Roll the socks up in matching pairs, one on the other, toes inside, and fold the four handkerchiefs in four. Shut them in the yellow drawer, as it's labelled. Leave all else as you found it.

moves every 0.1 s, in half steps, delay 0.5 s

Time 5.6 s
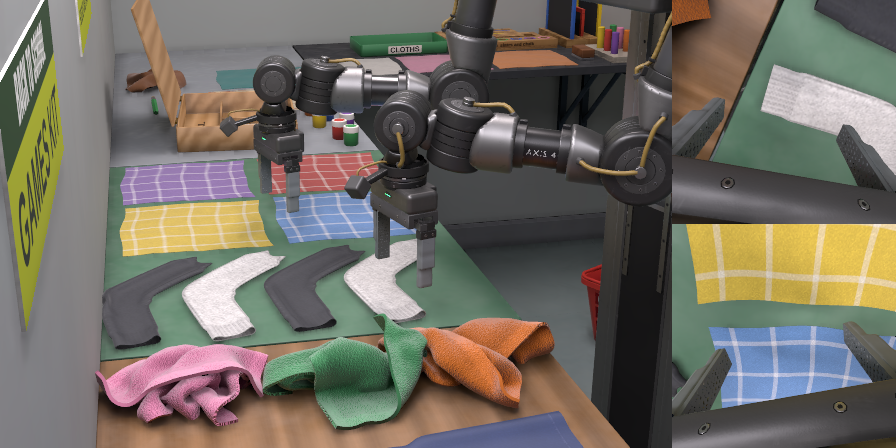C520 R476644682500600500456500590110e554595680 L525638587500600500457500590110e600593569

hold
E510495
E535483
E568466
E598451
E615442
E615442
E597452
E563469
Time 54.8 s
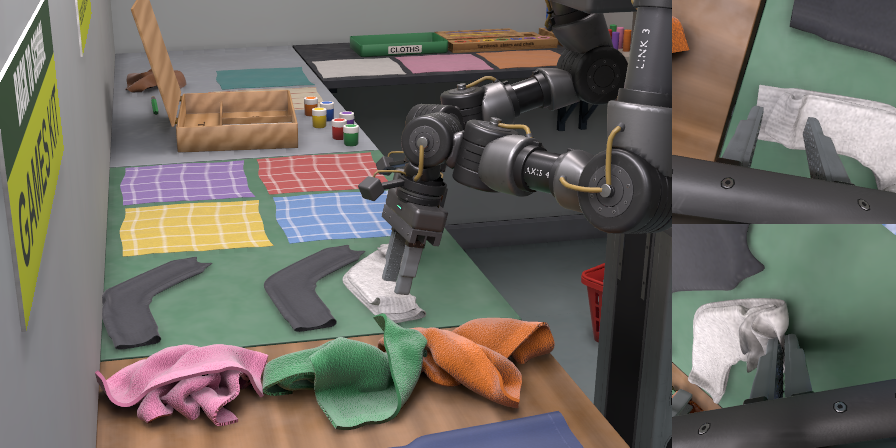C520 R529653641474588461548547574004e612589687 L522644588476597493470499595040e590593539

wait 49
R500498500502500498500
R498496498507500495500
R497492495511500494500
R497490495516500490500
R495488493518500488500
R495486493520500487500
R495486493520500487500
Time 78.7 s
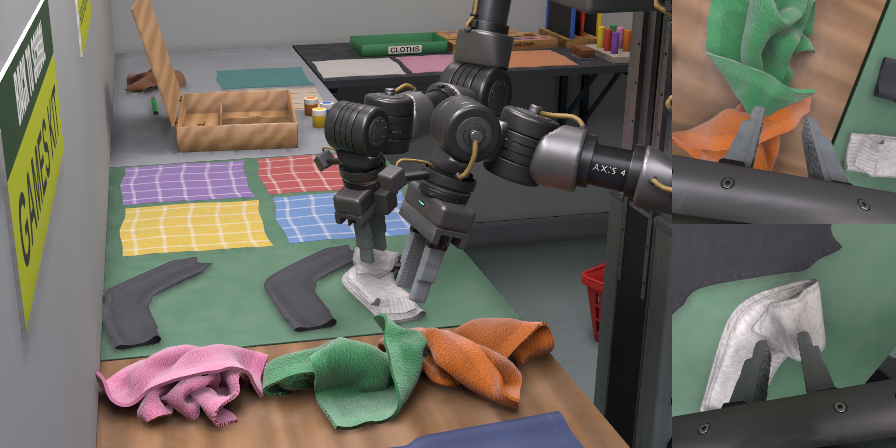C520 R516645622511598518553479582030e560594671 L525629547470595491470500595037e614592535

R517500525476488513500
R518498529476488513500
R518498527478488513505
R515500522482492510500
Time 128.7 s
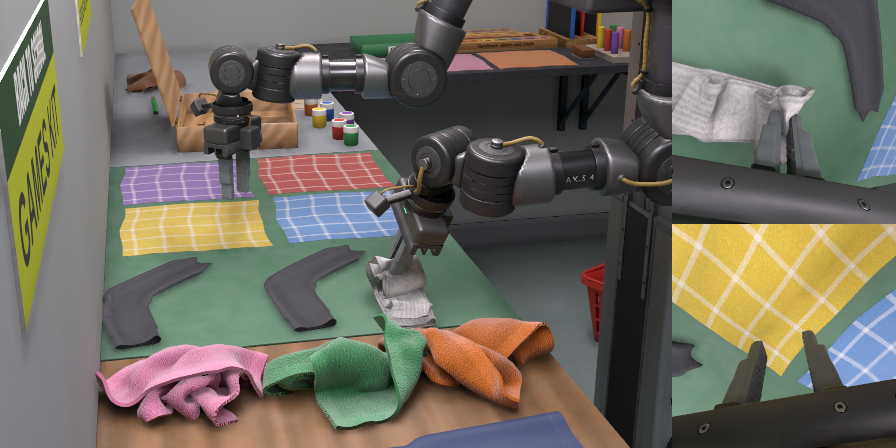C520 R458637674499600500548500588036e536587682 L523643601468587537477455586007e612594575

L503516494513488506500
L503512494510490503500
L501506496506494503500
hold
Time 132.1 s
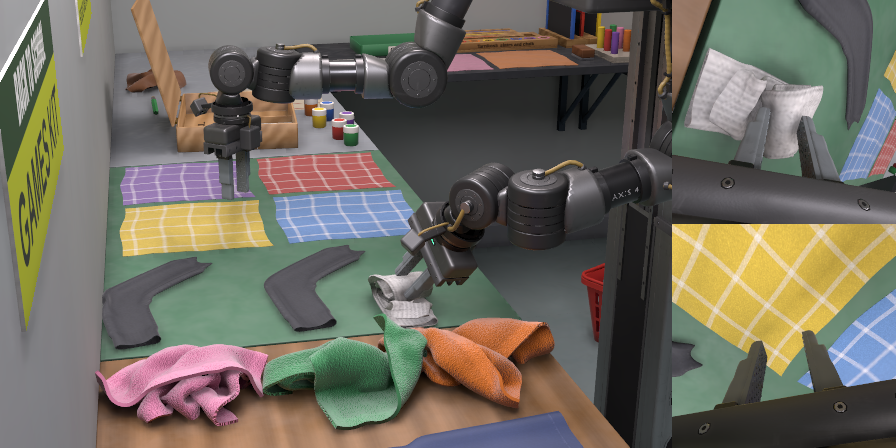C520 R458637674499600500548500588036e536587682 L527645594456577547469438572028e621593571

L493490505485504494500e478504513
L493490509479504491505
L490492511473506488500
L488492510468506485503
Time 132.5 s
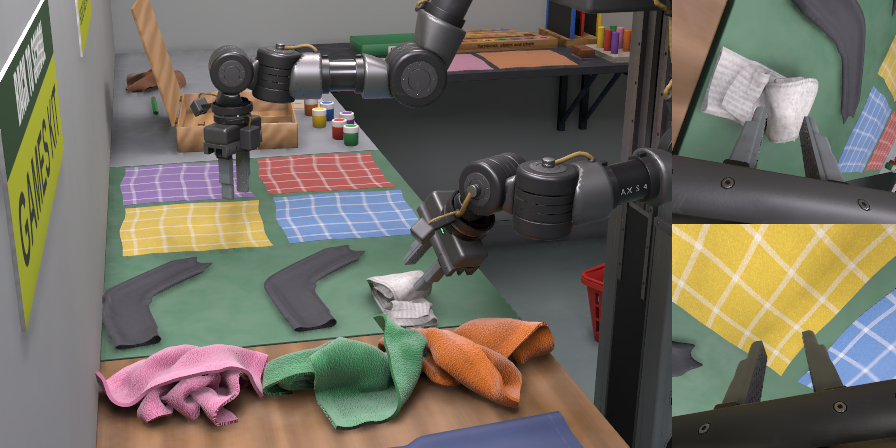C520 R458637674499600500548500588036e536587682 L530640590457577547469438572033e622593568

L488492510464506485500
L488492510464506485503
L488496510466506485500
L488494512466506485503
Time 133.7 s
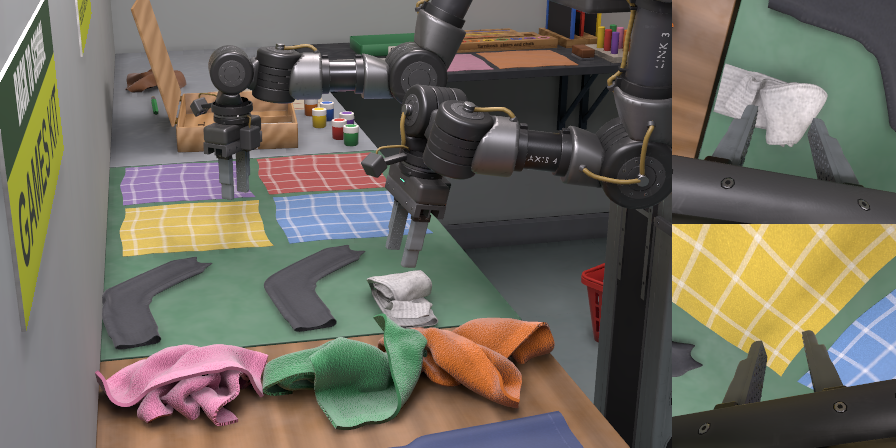C520 R458637674499600500548500588036e536587682 L524636595481598499469496595050e598595576

hold
L500502502496502499500e494502485
L499504506492504497500e487502480
L499506510486506496500
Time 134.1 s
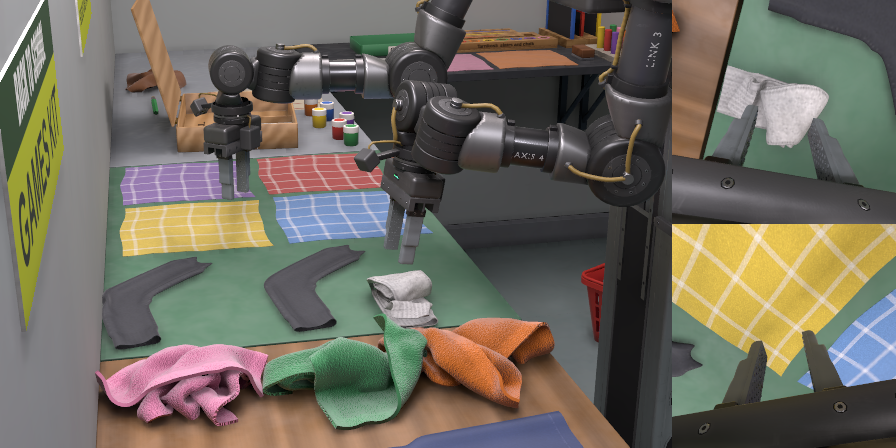C520 R458637674499600500548500588036e536587682 L524636596483598495470500595050e597594576

L498508514480508495503
L497510518475510494500
L497512522471510492500e451496493
L497514522471510492500e445494492
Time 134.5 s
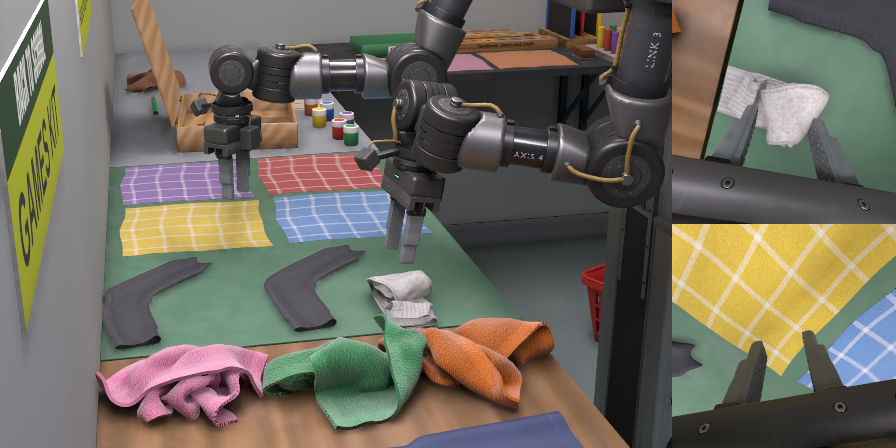C520 R458637674499600500548501588036e536587682 L524636596483598493471501596050e596595575

L497516520471510492500e445490490
L497516518475510492500e447488490
L498516516477510495503e451490491
L498518512482508495500e462490497
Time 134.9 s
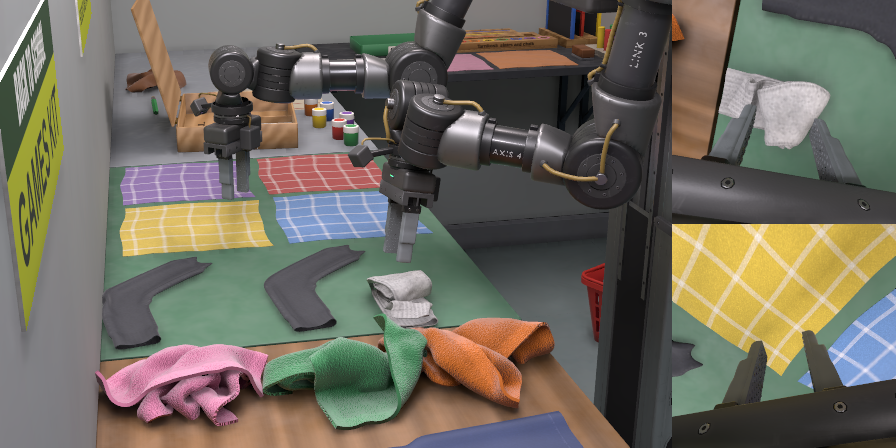C520 R458637674499600500548500588036e536587682 L524638599486597480477517596053e590594573

L499518508488504496500
L500520502
L502524498
L503528496
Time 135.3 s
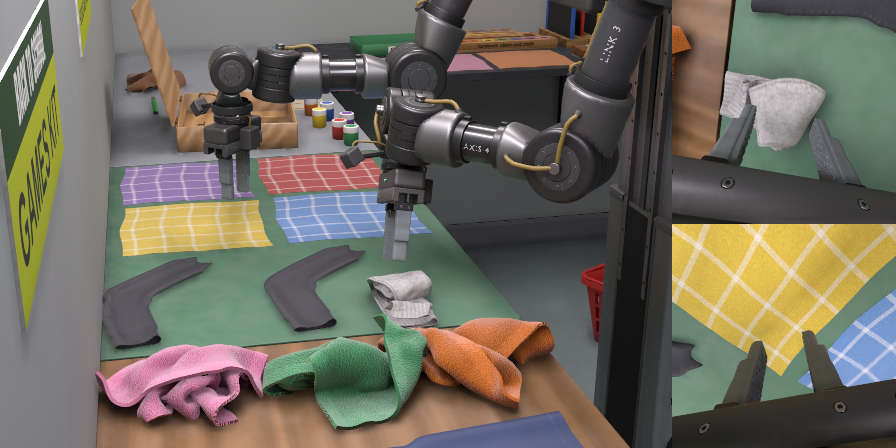C520 R458637674499600500548500588036e536587682 L523641603489592462485537592053e579593571

L501528496
L499526494500502500497
L501520496
L500514498
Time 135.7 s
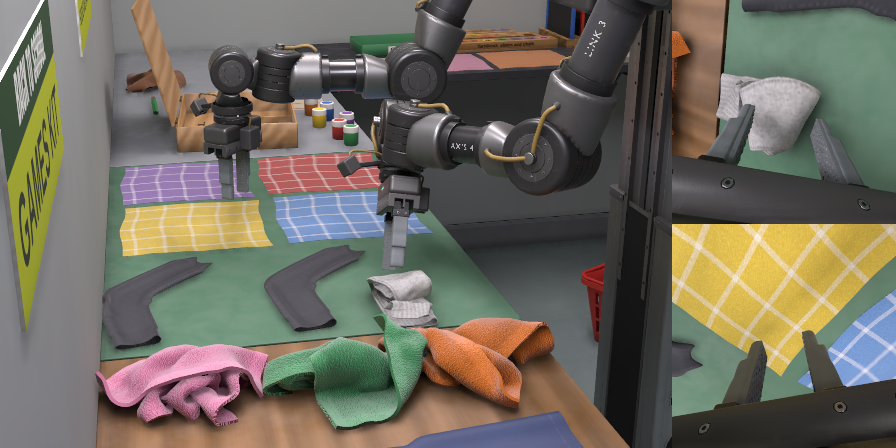C520 R458637674499600500548500588036e536587682 L523645604490589455488544589056e572591571

L501508496500500500489
L501510496
L501506496500500500493
L501508494
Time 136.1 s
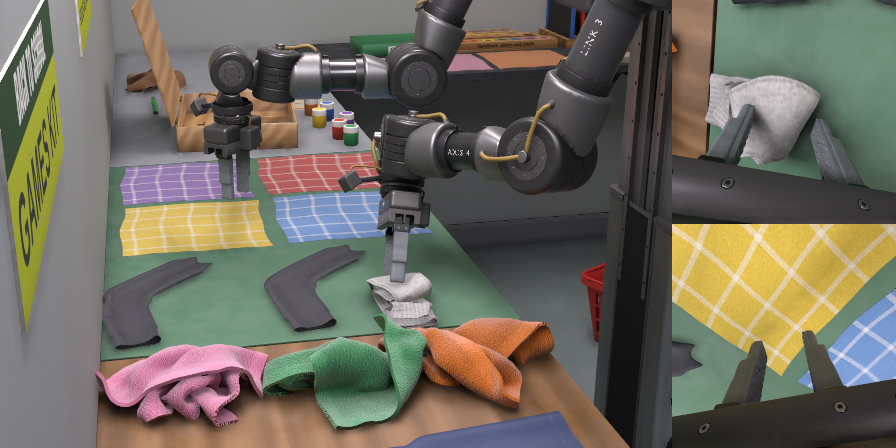C520 R458637674499600500548500588036e536587682 L523651604490589455489544589053e570590568

L499506494500498500494
hold
L499504496500500502495
L499504494
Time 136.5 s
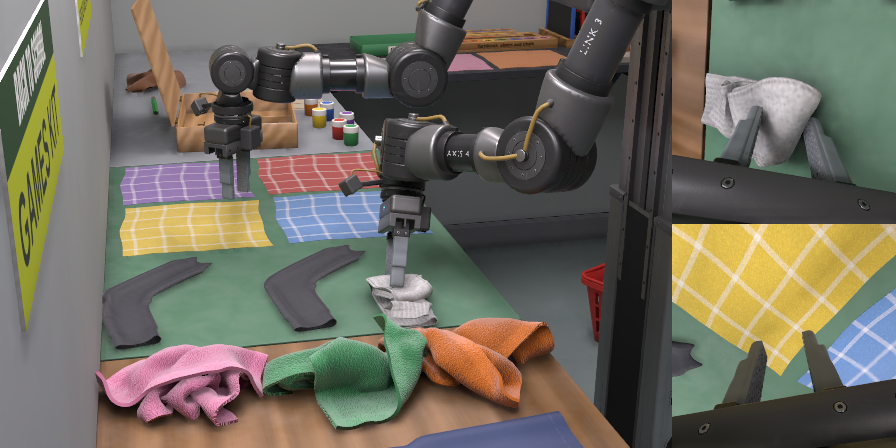C520 R458637674499600500548501588036e536587682 L523652603490589455489543589036e570590568

L499502492500500500493
L499500492
L501500492500500500494
L501500492
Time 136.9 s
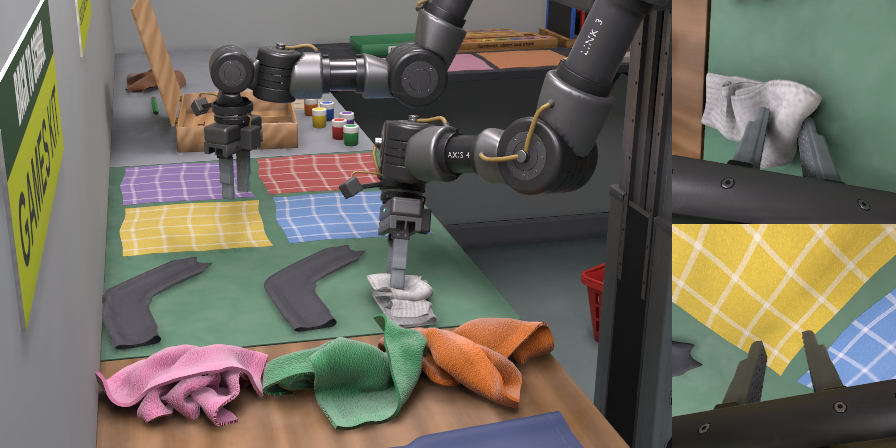C520 R458637674499600500548501588036e536587682 L523652603490589456488543589025e570590568

L501500494500500500492
hold
L501502496
L501502496500500500494
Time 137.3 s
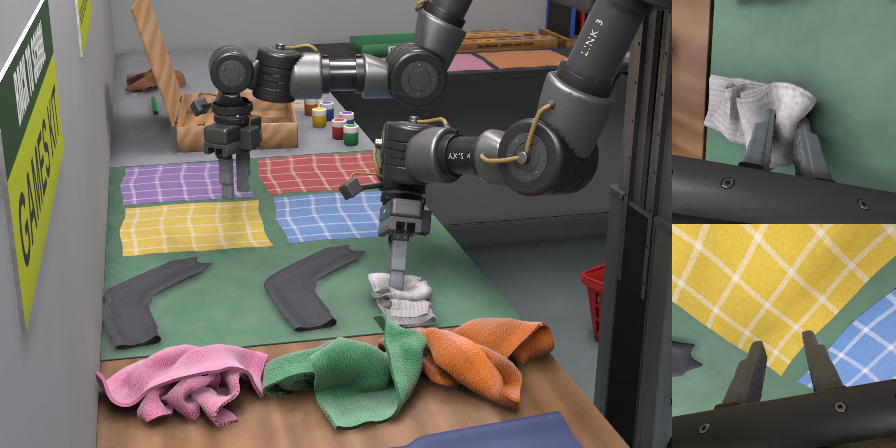C520 R458637674499600500548500588036e536587682 L523652602490589456488543589015e570590567

L500500498500500500494
hold
hold
hold
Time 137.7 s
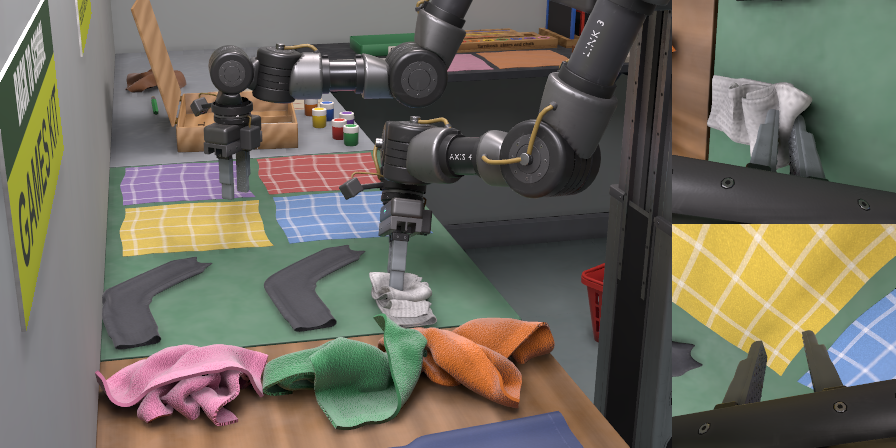C520 R458637674499600500548500588036e536587682 L523652601490589455488543589011e571591566

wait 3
L499500504
L498500512504500501500
L495500523506498501500
L493498533510496501500
L490498541512496502500
L489498545514496502500
L488496543516496502500
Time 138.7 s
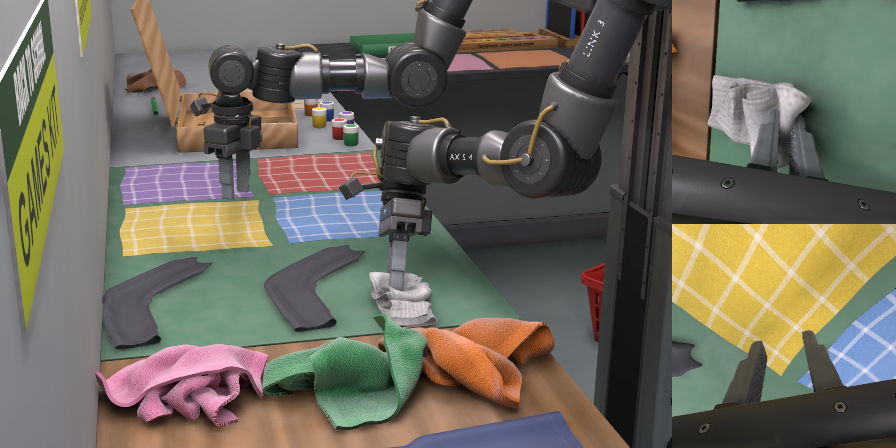C520 R458637674499600500548500588036e536587682 L523652601490589455488543589011e571591566

L491496537516494502500
L492494527516494504500
L495494520516496504500
L499494508516496504500
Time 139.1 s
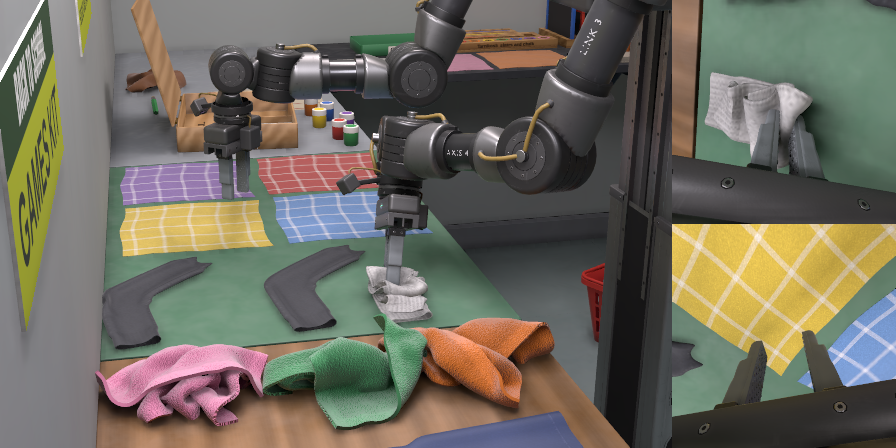C520 R458637674499600500548500588036e536587682 L522651607490591460486538591011e569590569

L502492500516496504500
L503490494518498505500
L501486490518498505500
L502484488520498505500
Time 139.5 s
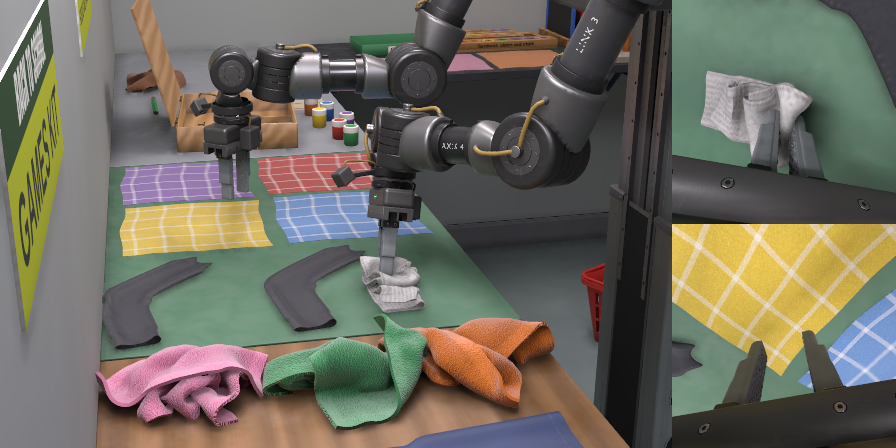C520 R458637674499600500548500588036e536587682 L520650614489595470482528594010e569589571

L504482486520496505500
L504482486520496505500
L504484484519496507500
L504488484521498507500
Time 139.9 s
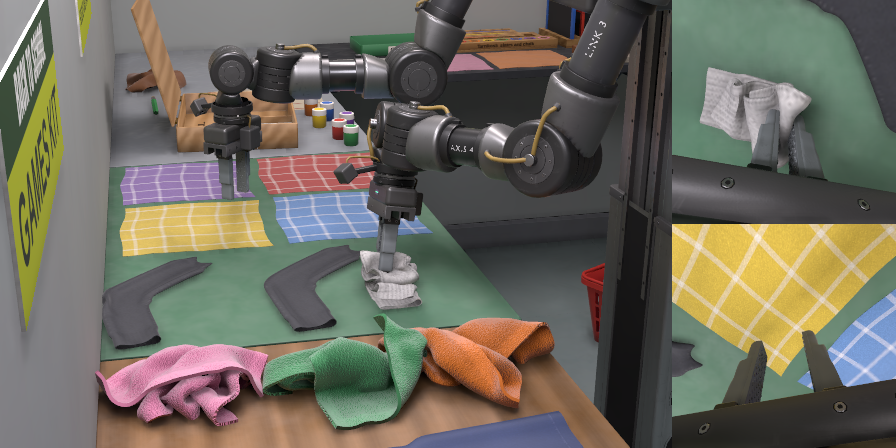C520 R458637674499600500548500588036e536587682 L520649615487597480479517596010e573591568

L504490484521498507500
L503494482523498505500
L503494482525496506500
L505496479527496508500e570506504
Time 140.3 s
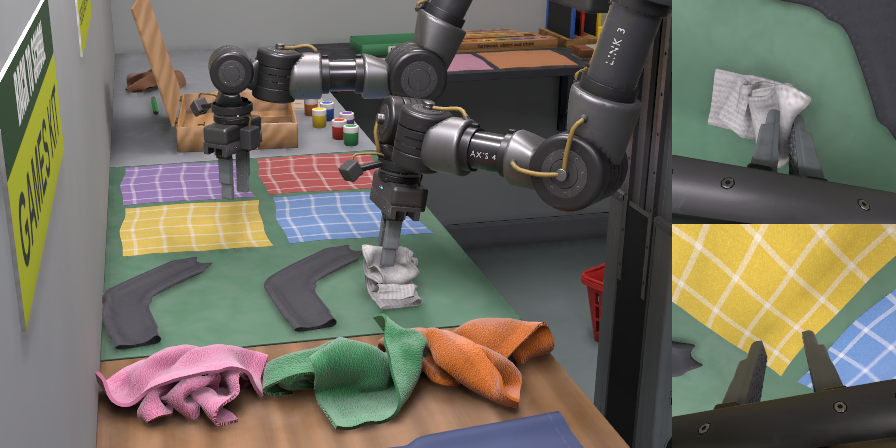C520 R458637674499600500548500588036e536587682 L520645613484599493477503597010e581594564

L505496477529498510500e572502518
L506496475529498510500e563498537
L504496474529496508500e547494551
L506498475525496506500
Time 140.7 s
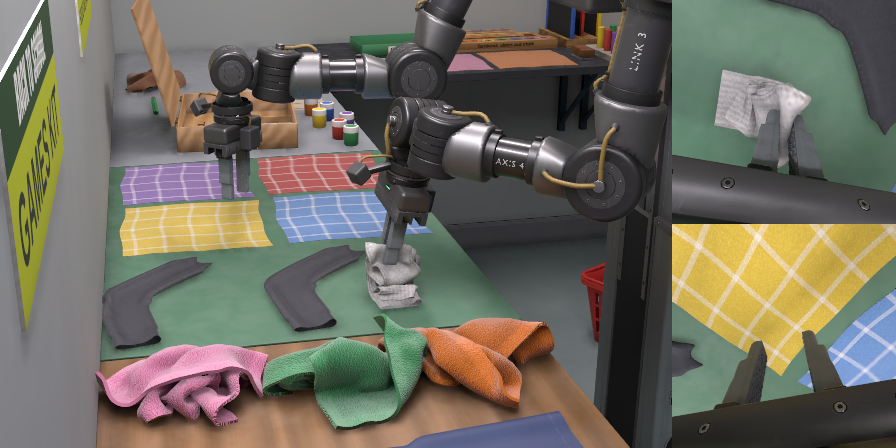C520 R458637674499600500548500588036e536587682 L521643609479597510475485596010e593596561

L505500477521498505500
L505504477520498505500
L505508477518498505500
L508512475518498505500
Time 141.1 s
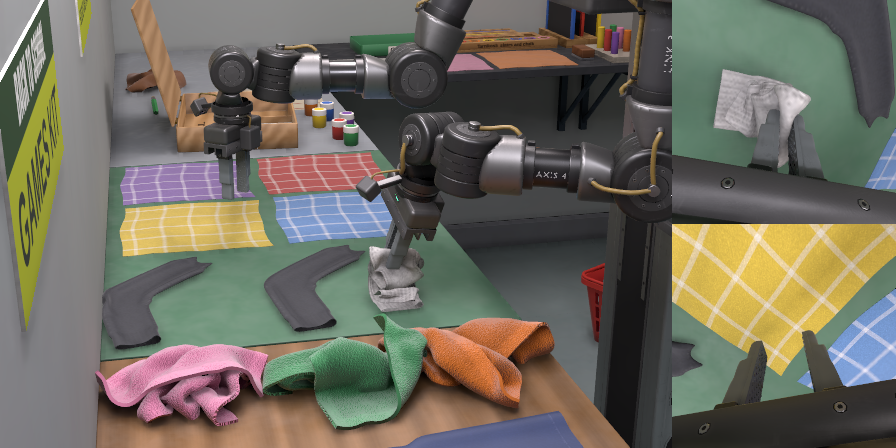C520 R458637674499600500548500588036e536587682 L522642605474593527475467591010e604596565

L507514477516498504500
L505516479516498504500
L505516482514498504500
L504514484510500503500
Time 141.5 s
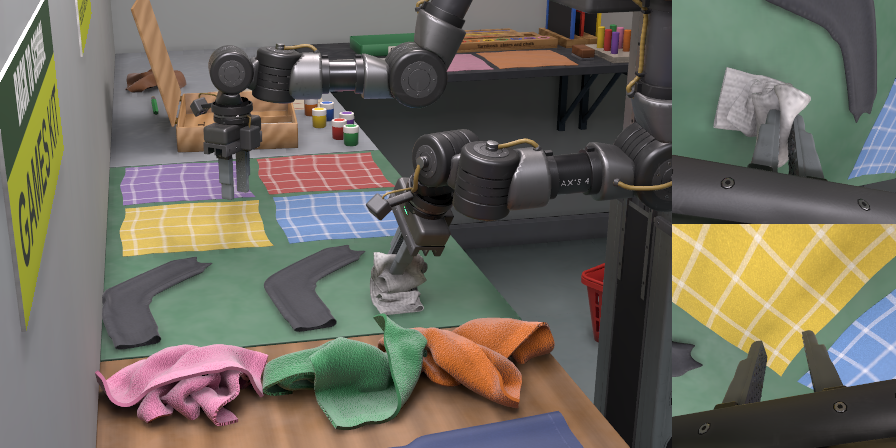C520 R458637674499600500548501588036e536587682 L523642600469586540475452584010e608595572

L501510490
L501504494
hold
L500500500
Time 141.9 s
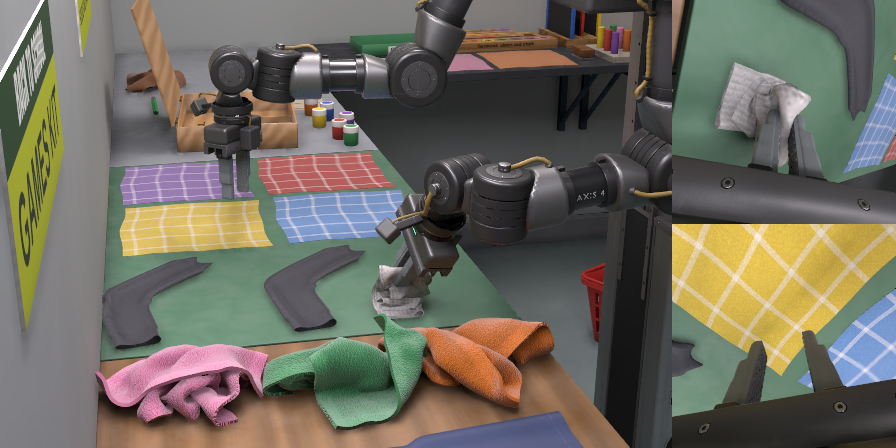C520 R458637674499600500548500588036e536587682 L524645595466580549476442578010e610595567

hold
L500500500502500500500
hold
hold
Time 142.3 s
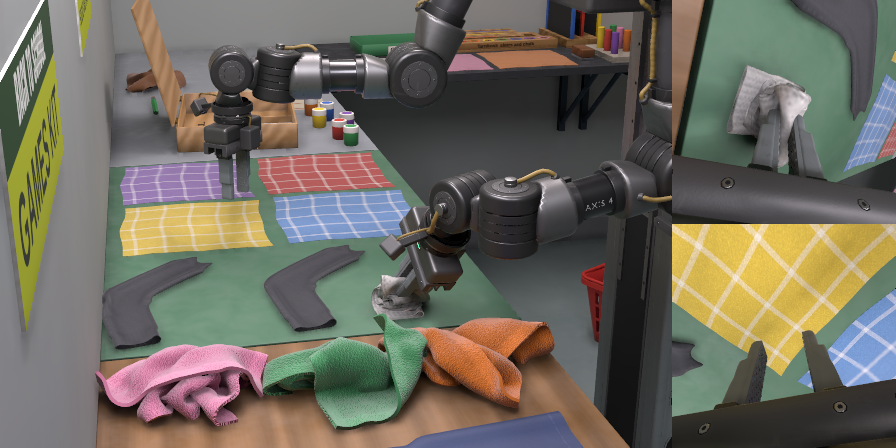C520 R458637674499600500548500588036e536587682 L525647593465578552477439575010e611595565

L500500500504500501500
L500502498508500503500e505500482
L501504496510498503500e508500473
L503504494510500503508
L503504494
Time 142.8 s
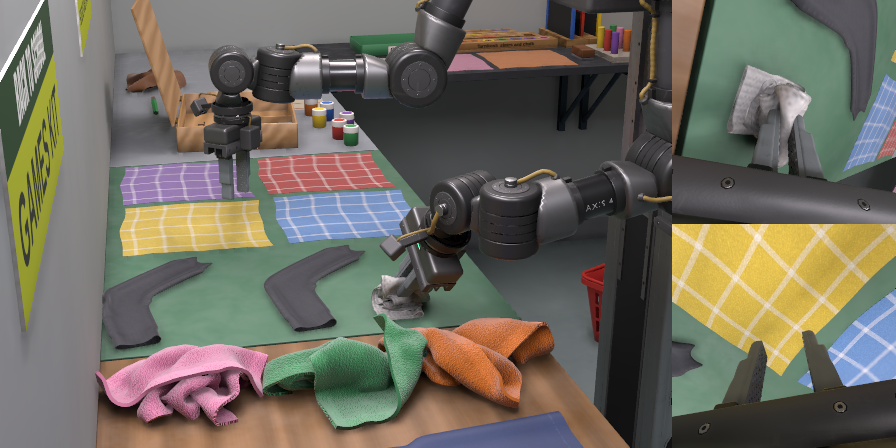C520 R458637674499600500548500588036e536587682 L525647593465577553477438575010e611595565

L501504494504500501510
L501504496502500500504
L500504498500500500504
L500502498
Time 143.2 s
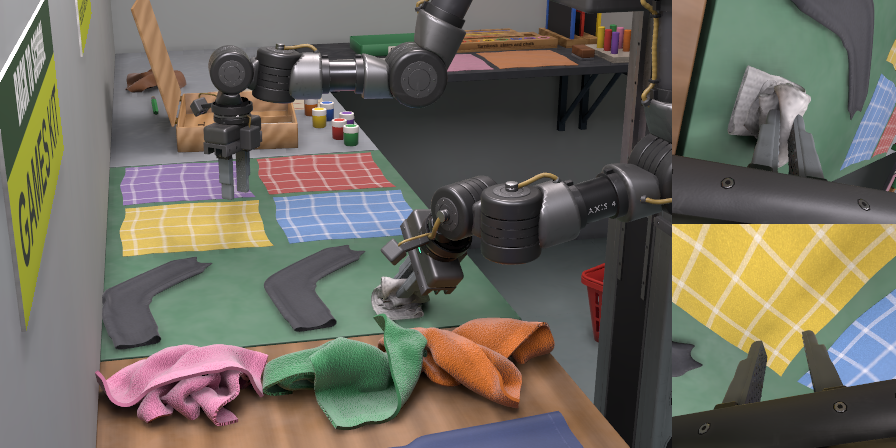C520 R458637674499600500548501588036e536587682 L525647592464575556478435573010e611596562

hold
L500502498
hold
hold
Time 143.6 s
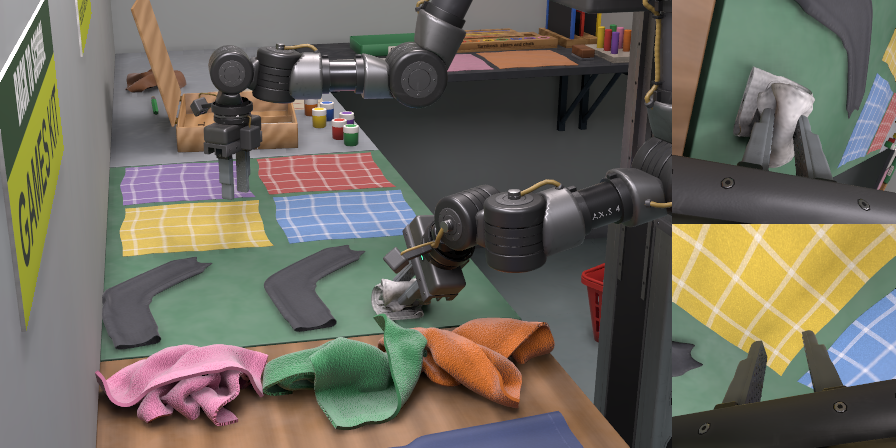C520 R458637674499600500548500588036e536587682 L525648591463573558478433571020e612596560

hold
hold
L502498500
L503494496e506500485
L505490491500500500503e508498473
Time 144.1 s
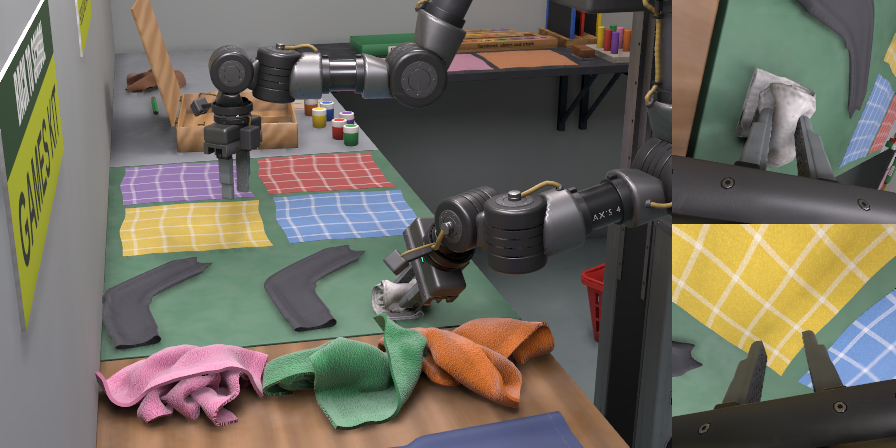C520 R458637674499600500548500588036e536587682 L525649591463573558478433571024e612596560

L510484483e512496459
L513476480e515494450
L516474476e514494441
L513472478500500500503e512492441
L511476481e509492449
L508480489500500500504e506492460
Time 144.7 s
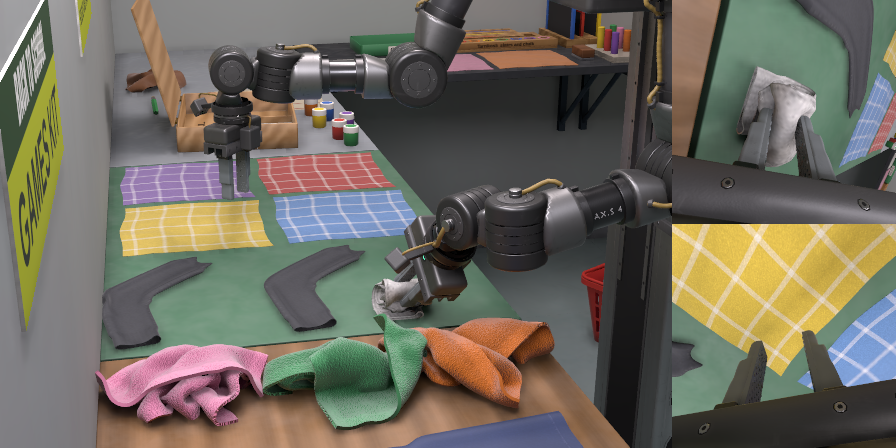C520 R458637674499600500548500588036e536587682 L526648590463573558478433571026e612595557

L505484497496500499500e500496474
L499488504492500499504e492498483
L496490512482500495500e480502495
L493492517475502494504e467502493
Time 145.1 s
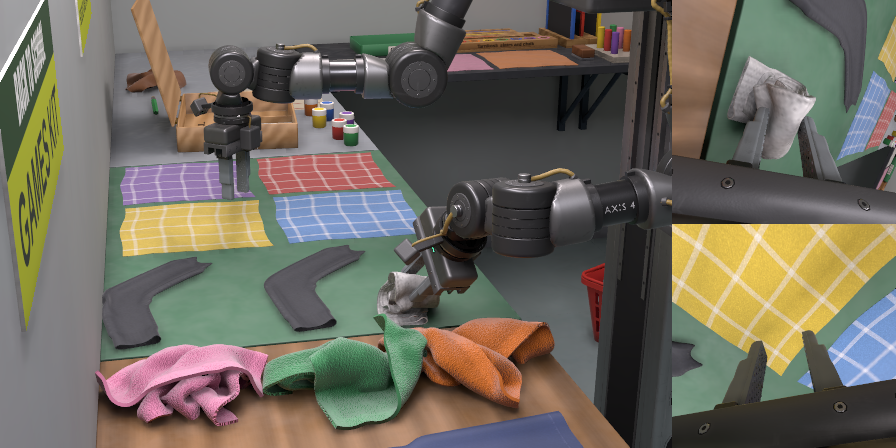C520 R458637674499600500548500588036e536587682 L529643586463573557478433571030e615594546

L493492521469502491500e451502491
L493494523467502491504e433502488
L492492525465502491500e412502493
L490492527465502493504e380496491
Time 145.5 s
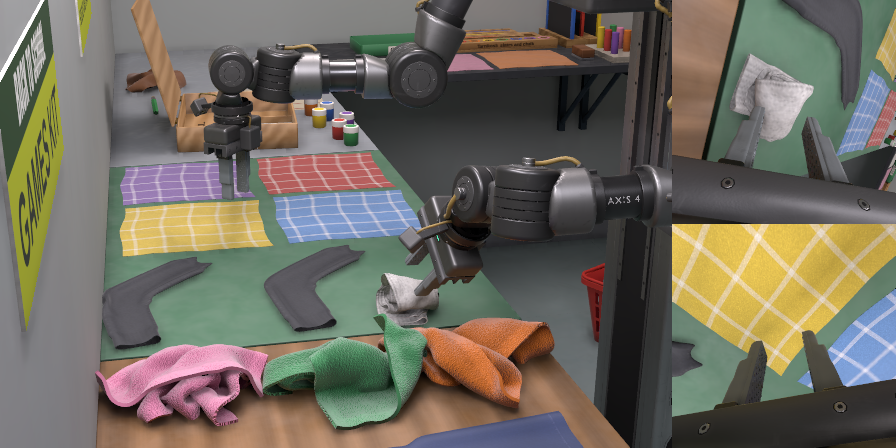C520 R458637674499600500548500588036e536587682 L530639584464575555478435573038e616593540

L488490527472502496500e350474458
L491494519479500495500e331448427
L499500510483500493500e318424427
L502504500485500494504e333416454
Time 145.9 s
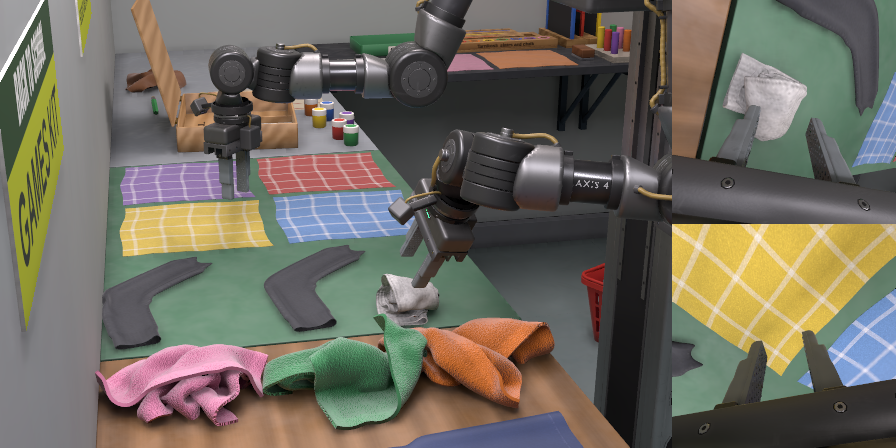C520 R458637674499600500548500588036e536587682 L528638588468586540475452584046e607594538

L503506496487500494500e363426482
L501504496491500495500e409446501
hold
L500500500498502498500
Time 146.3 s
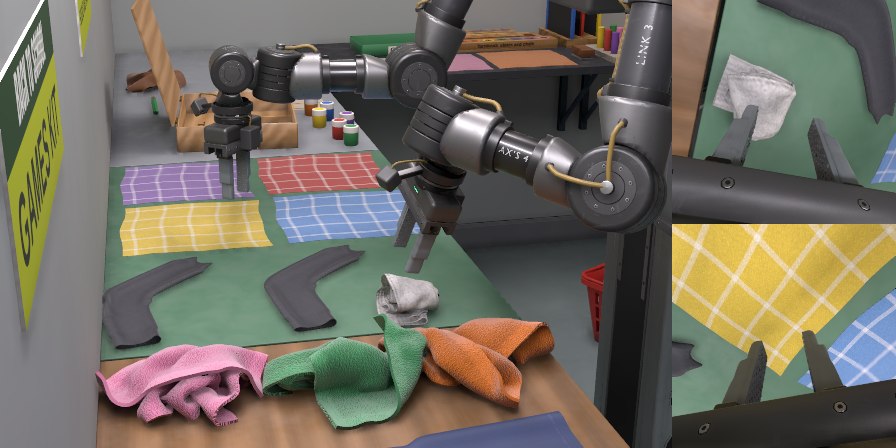C520 R458637674499600500548500588036e536587682 L526635594471593521475471592050e579589531

hold
hold
hold
hold
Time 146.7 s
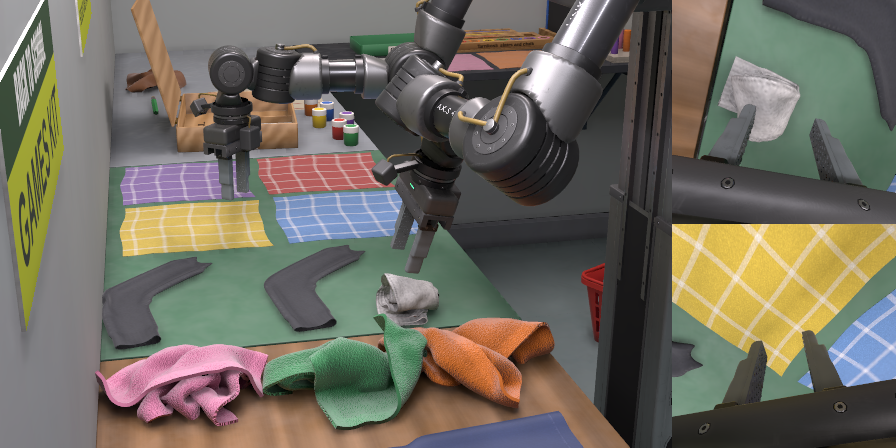C520 R458638674499600500548500588036e536587682 L526636594474596512474481595054e550574525

hold
L493498503
L480496511501500504500
L461492521503500507500
